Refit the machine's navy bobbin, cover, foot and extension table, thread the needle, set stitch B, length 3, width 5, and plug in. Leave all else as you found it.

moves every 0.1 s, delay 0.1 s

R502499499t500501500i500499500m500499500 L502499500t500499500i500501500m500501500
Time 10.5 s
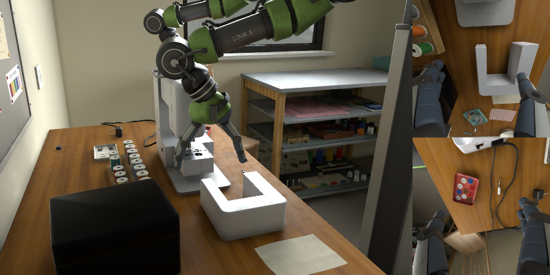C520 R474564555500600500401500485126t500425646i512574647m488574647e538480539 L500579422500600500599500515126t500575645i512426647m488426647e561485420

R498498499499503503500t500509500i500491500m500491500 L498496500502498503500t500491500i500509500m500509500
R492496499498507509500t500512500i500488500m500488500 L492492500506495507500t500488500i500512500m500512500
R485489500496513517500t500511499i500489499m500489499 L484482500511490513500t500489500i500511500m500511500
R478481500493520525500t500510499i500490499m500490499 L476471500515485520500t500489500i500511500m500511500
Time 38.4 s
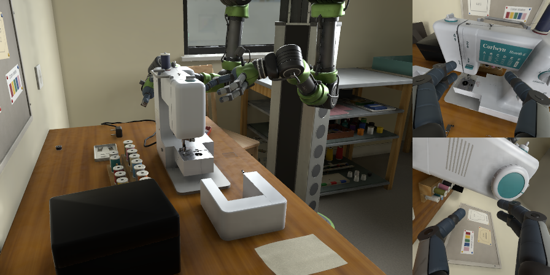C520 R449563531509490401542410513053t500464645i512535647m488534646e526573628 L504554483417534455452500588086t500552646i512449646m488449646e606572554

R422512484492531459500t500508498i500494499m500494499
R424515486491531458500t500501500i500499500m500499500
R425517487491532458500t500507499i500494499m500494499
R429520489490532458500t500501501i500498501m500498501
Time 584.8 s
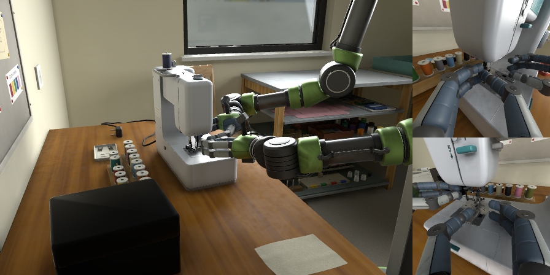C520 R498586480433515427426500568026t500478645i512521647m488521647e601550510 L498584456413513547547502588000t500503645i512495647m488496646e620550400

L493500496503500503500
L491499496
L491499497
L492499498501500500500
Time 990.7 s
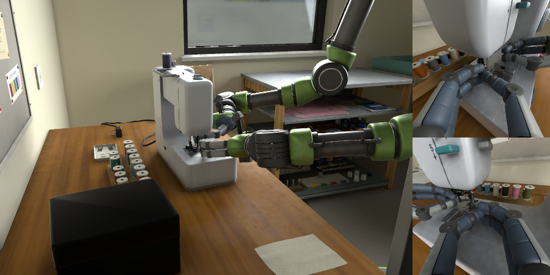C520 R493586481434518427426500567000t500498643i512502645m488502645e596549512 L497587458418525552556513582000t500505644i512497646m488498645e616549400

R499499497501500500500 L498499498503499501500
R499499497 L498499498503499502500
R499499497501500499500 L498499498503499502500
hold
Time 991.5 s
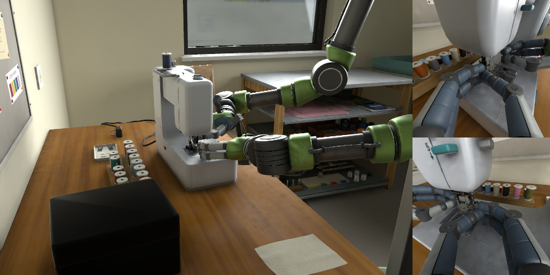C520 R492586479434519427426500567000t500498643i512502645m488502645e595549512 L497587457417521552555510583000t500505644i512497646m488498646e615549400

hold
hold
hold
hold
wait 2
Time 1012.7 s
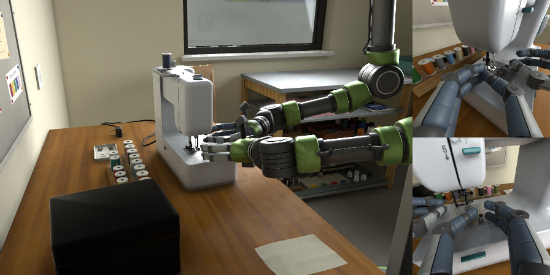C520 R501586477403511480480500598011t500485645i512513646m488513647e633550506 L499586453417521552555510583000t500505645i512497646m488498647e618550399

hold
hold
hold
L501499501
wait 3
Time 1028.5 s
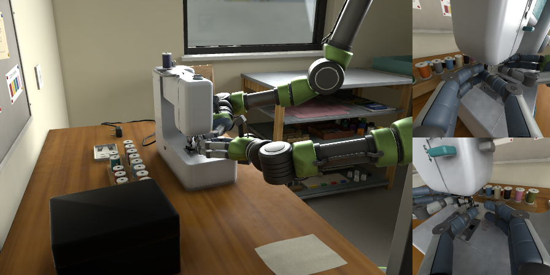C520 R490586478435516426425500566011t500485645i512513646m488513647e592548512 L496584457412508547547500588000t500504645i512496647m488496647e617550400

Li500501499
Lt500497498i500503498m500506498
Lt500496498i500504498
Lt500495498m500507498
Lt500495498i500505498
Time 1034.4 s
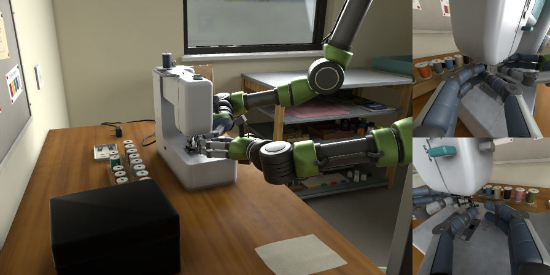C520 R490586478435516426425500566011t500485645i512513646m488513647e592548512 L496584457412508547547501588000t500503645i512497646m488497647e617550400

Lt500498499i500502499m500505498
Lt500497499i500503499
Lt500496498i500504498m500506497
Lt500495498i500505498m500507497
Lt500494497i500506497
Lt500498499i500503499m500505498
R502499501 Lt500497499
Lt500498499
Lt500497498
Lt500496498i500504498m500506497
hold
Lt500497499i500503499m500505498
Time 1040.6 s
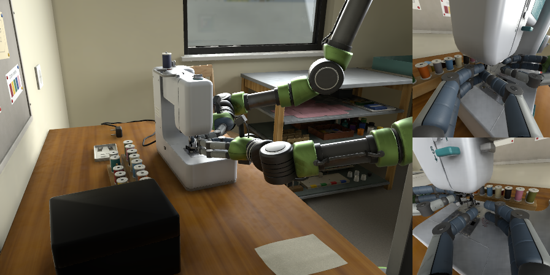C520 R492586479436515424424500564011t500485645i512513646m488513647e593548512 L496584457412508547547501588000t500504645i512496646m488496647e617550400

L502500496t500511501i500489501m500489500
Lt500504500i500496500m500496500
L503500499t500509500i500491500m500491500
L503500499t500503500i500497500m500496500
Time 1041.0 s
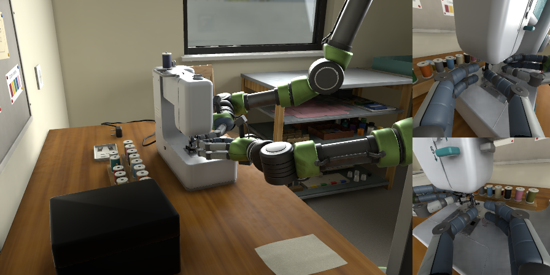C520 R492586479436515424424500564011t500485645i512513646m488513647e593548512 L496584456412509547547500588010t500514646i512487647m488487647e617550400

L504500498t500507500i500492500m500492500
L504500498t500503500i500496500m500496500
L504501497t500507500i500493500m500493500
L504501497
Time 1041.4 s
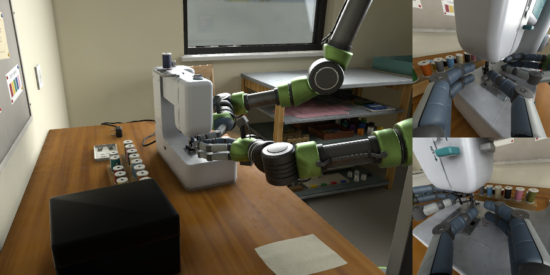C520 R492586479436515424424500564011t500485645i512513646m488513647e593548512 L497584456412509547547500588023t500521646i512480647m488480647e618550400

hold
hold
hold
hold
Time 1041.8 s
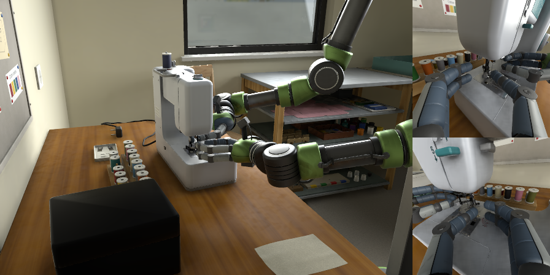C520 R492586479436515424424500564011t500485645i512513646m488513647e593548512 L498585455412509547547500588033t500526646i512476647m488475647e619550400

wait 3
L502500500500501500500t500501500i500499500m500499500
L503500500t500502500i500498500m500498500
L504501500499502501500
L504501500499502501500t500502500i500497500m500498500
L505501500498503501500t500502500i500498500m500498500
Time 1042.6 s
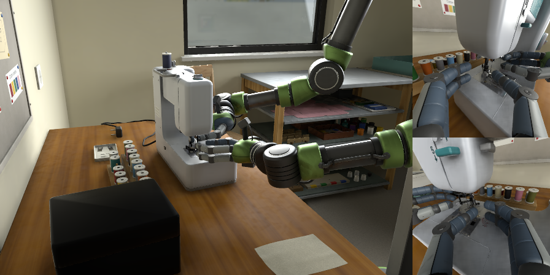C520 R492586479436515424424500564011t500485645i512513646m488513647e593548512 L498585455412509548548501588036t500527646i512474647m488474647e619550400

L505501499498504501500t500503500i500497500m500497500
L505501499498505501500m500498500
L505501499498505502500
hold
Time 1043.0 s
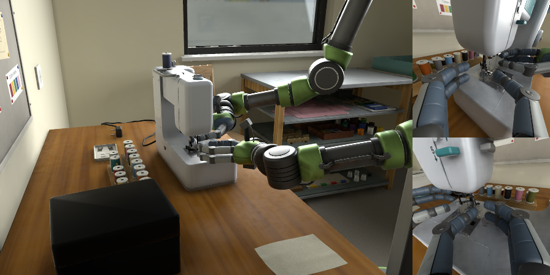C520 R492586479436515424424500564011t500485645i512513646m488513647e593548512 L500585455415509551552503586042t500530646i512471647m488471647e619550399

L502500500499502501500
hold
L501499500
hold
hold
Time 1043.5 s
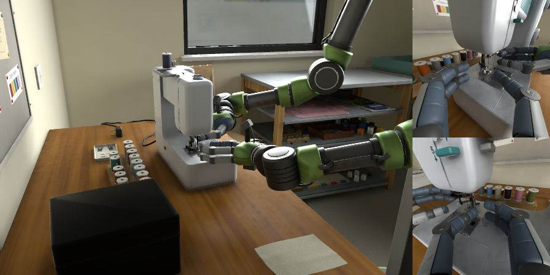C520 R492586479436515424424500564011t500485645i512513646m488513647e593548512 L500586455416508553554505584042t500530646i512471647m488471647e618550399

hold
L500500495499501500500t500502500i500498500m500497500
L499500491497502500500t500504500i500496500m500496500
L498500487496503500500t500505500i500495500m500495500
L498500485496502500500t500503500i500497500
L498499486494497500500t500504500i500496500m500496500
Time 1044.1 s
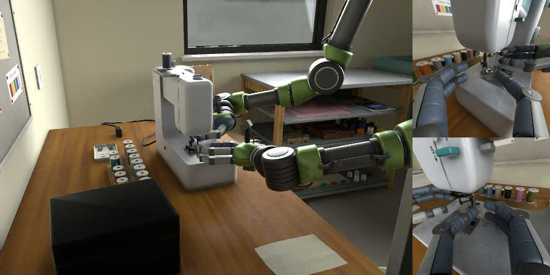C520 R492586479436515424424500564011t500485645i512513646m488513647e593548512 L500586453417510554555507583049t500534646i512468647m488468647e617550399

L498499487492490499500i500496500m500496500
L498498489489485498500t500505500i500495500m500495500
L499497490489482497500
L499496490488481497500t500504500i500496500m500496500
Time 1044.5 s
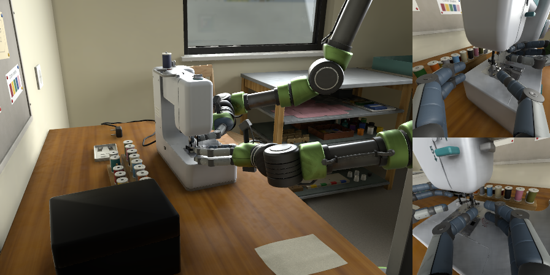C520 R492586479436515424424500564011t500485645i512513646m488513647e593548512 L499586449413515548550513586057t500538646i512463647m488463647e621550398

L499496490489482498500
L500496492492487499500
hold
hold
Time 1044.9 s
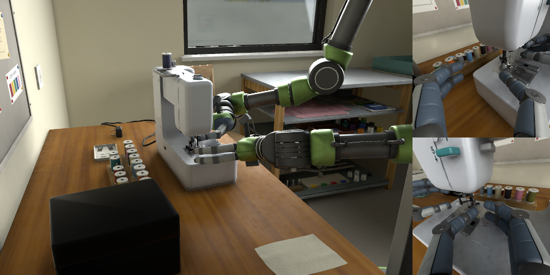C520 R492586479436515424424500564011t500485645i512513646m488513647e593548512 L498586446407521531535521591064t500541646i512460647m488460647e627551398

hold
hold
hold
L495500499
L489501499500499500500
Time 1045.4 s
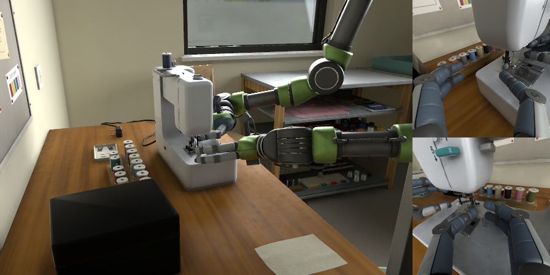C520 R492586479436515424424500564011t500485645i512513646m488513647e593548512 L498585445406522526531524592065t500541646i512460647m488460647e628551398

L487501501
L490501504
hold
hold
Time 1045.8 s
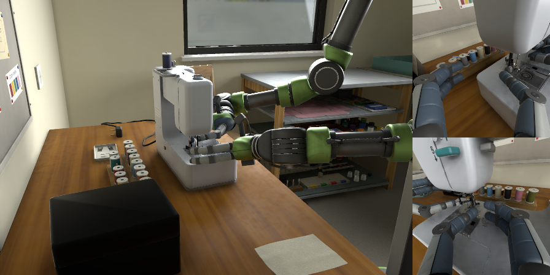C520 R492586479436515424424500564011t500485645i512513646m488513647e593548512 L494586446406522525530524592065t500541646i512460647m488460647e625551399

L500499501
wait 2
L500499500
L500499501
L500499502
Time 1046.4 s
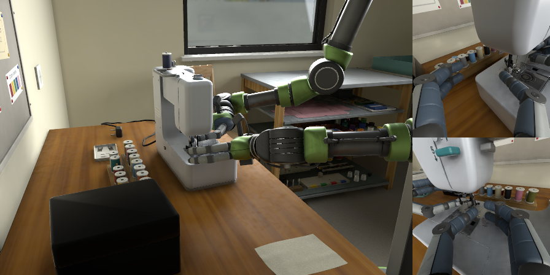C520 R492586479436515424424500564011t500485645i512513646m488513647e593548512 L494586447406522525530524592065t500541646i512460647m488460647e624551399

L500499504t500501500
L500499504
L499499505
L499499505t500503500
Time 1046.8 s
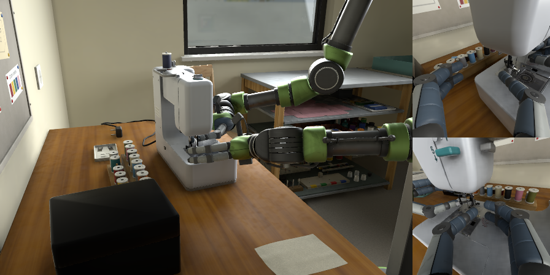C520 R492586479436515424424500564011t500485645i512513646m488513647e593548512 L493586447406522525530524592063t500540646i512460647m488460647e623551399

L499499505500501499500t500504500
L499499506t500506500
L499499506t500507500
L501499500t500509500
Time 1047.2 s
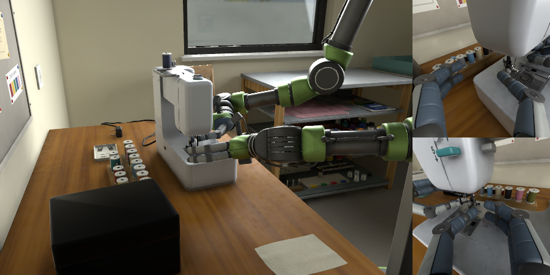C520 R492586479436515424423500564011t500485645i512513646m488513647e593548512 L493586448406523525531524592061t500537645i512460647m488460647e623551399

Lt500511501
Lt500512501
Lt500511500
Lt500511500
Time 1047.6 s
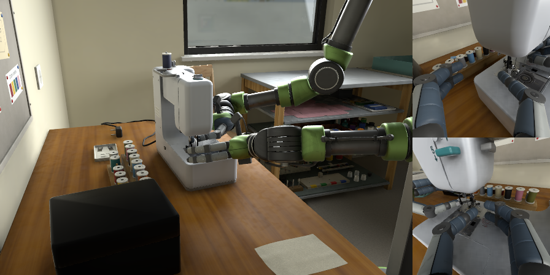C520 R492586479436515424424500564011t500485645i512513646m488513647e593548512 L493586447406523526531524592062t500539645i512460647m488460647e623551399

Lt500511500
L501498503501500501500t500511500
L501495503502502502500t500511500
L501492503504503504500t500512500
L500490502505504505500
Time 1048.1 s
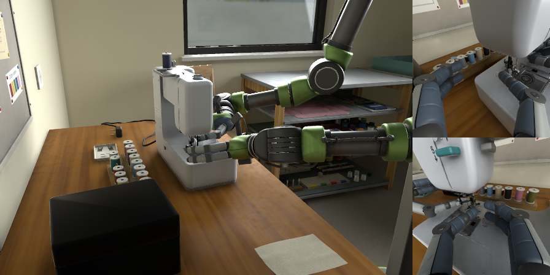C520 R492586479436515424424500564011t500485645i512513646m488513647e593548512 L493585447406522526531523592063t500540645i512460647m488460647e623551399

L500489502505505506500
L500488503505505506500t500513500
L500488503505505506500t500512499
L501488503505505506500t500512499
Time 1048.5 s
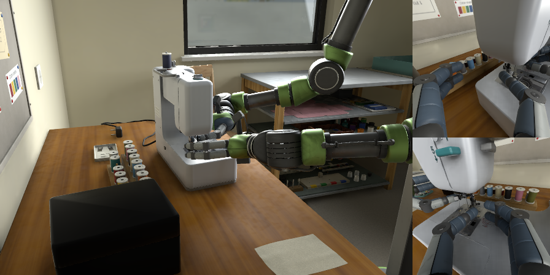C520 R492586479436515424424500564011t500485645i512513646m488513647e593548512 L492582447406515532534521592064t500541646i512460647m488460647e622550399

L501488503505505506500t500513499
L501488503505505506500
L501490503505505505500
hold
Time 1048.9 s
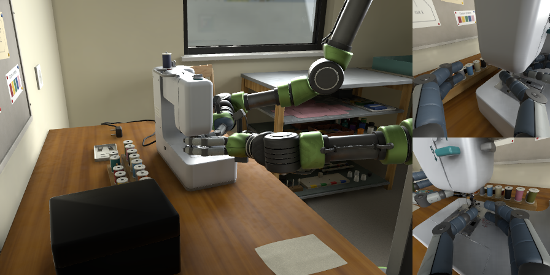C520 R492586479436516424424500564011t500485645i512513646m488513647e593548512 L492579447407508536537518591065t500541645i512460647m488460647e621550399

L502495504
hold
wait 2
L502495504t500513500
L502494504501501500500
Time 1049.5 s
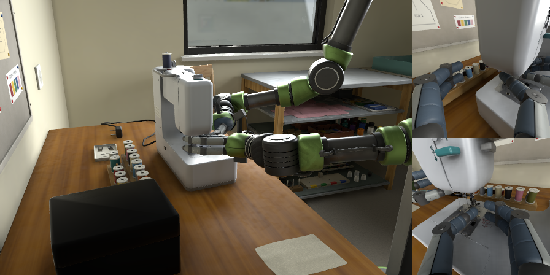C520 R492586479436516424424500564011t500485645i512513646m488513647e593548512 L492578447408505538539518591065t500542645i512460647m488460647e620550399

L503495503
L505497502t500513499
L506499500
L506500498
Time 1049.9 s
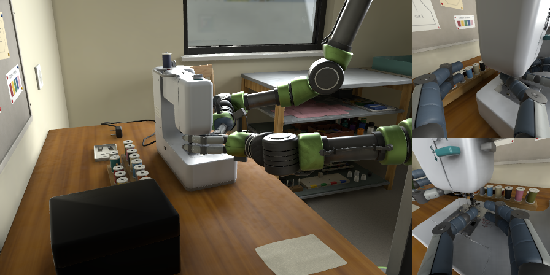C520 R492586479436516424424500564011t500485645i512513646m488513647e593548512 L492577447408505539539518590066t500542646i512460647m488460647e620550399

L507501497500500499500
L507502497499500498500
L508506498498498497500t500508500
L511509500496497496500t500506500
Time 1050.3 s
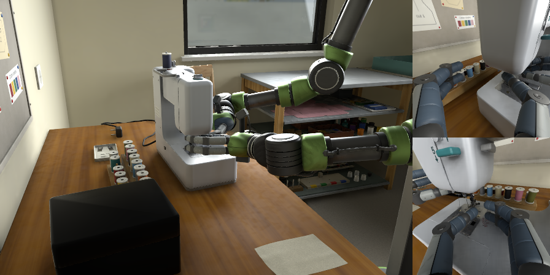C520 R492586479436515424424500564011t500485645i512513646m488513647e593548512 L493577446408506538539517591071t500547645i512460647m488460647e621550398

L515510502496495495500t500498500
L517509504496496495500t500491500
L513507506498501495500t500490500
L506506508500507496500
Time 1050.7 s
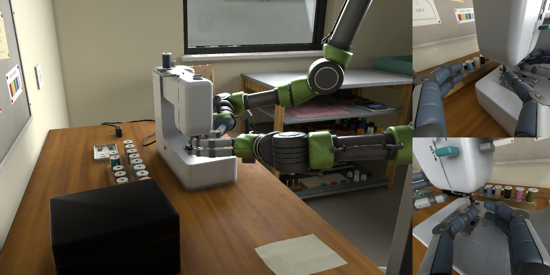C520 R492586479436515424424500564011t500485645i512513646m488513647e593548512 L497580446407512535536519591072t500549645i512460647m488460647e626551398

L500504509503512496500
L497503509504514497500
L496503509505515497500
L496502509505515497500
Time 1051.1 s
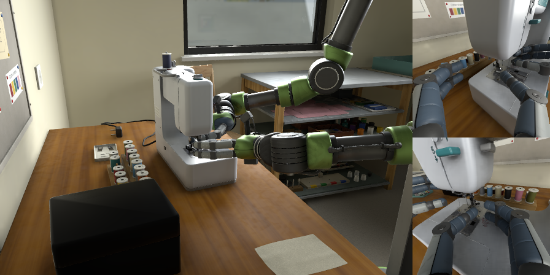C520 R492586479436515424424500564011t500485645i512513646m488513647e593548512 L498582449411515543545516588066t500543645i512460647m488460647e623551398

L497503510505516497500
L496502510505516497500
L496502510504516497500
L496502510504516497500
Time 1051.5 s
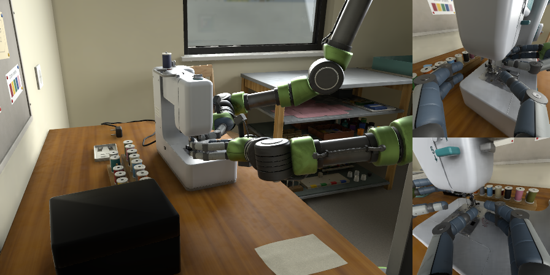C520 R492586479436515424424500564011t500485645i512513646m488513647e593548512 L497583452420515558560510580066t500543645i512460647m488460647e614549399

L496503509504516497500
L496503509505516497500
L496503509505515497500
L496502509505515497500
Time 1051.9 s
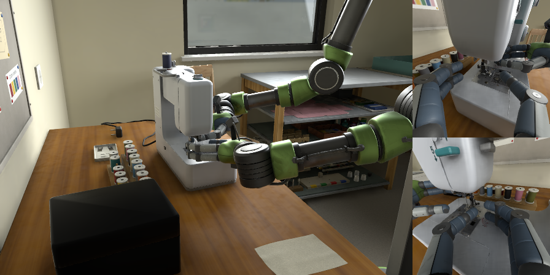C520 R492586479436515424424500564011t500485645i512513646m488513647e593548512 L496584455430515570571505570066t500543645i512460647m488460647e602546399

L497501507
L499499504
hold
hold
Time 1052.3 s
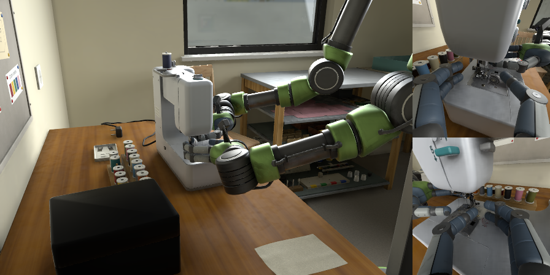C520 R492586479436515424424500564011t500485645i512513646m488513647e593548512 L494585458441513580581500559066t500543645i512460647m488460647e591541399

L502499500500501500500
hold
hold
hold
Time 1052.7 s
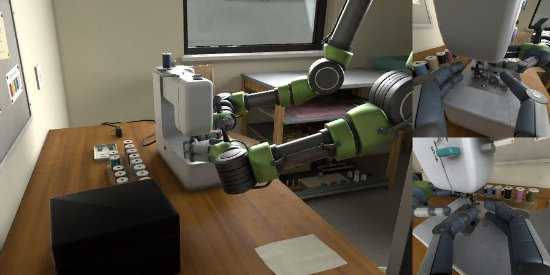C520 R492586479436515424424500564011t500485645i512513646m488513647e593548512 L495585459442513581581500558066t500543645i512460647m488460647e590540399

hold
R500499499 L503499498500497501500
R499499498 L505500496500494503500t500496500i500503500m500503500
R498499498 L507500494500491504500
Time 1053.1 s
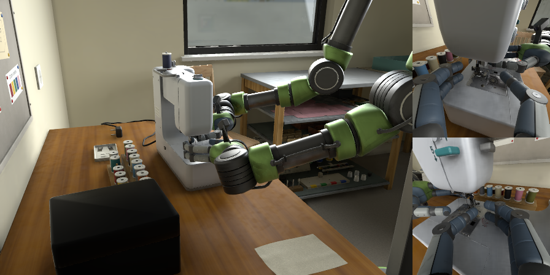C520 R492586479436515424424500564011t500485645i512513646m488513647e593548512 L495585458441513580581500559066t500542645i512460647m488460647e591541399

R497499497501499500500 L508500493500490504500t500497500
R497499497 L509500493500489504500t500494499i500505499m500505499
R497499497501499499500 L509500494500489504500t500499500i500501500m500501500
R497499497 L508500494499489505500t500496500i500503500m500503500
